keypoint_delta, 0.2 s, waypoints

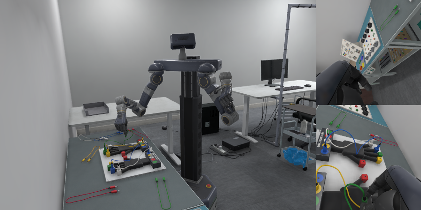R -240 567 1458, 18 98 -3, -15 -1 -99, 0, tips 14 36 124, 16 58 126, 7 44 63, -10 43 56, -22 42 51. L 410 377 1274, 42 77 -49, 76 0 65, 12, tips 15 -28 124, 15 -66 125, 7 -44 74, -10 -40 66, -22 -39 59. Base. Camera 1451, -1 25 97, 100 4 0

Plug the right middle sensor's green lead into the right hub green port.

R541500521562480482554480474t501507498i501493498m500500500r500500501l500500500 L499500500504499503497499497t500500500i501500501r500500500l500500499 B500500501
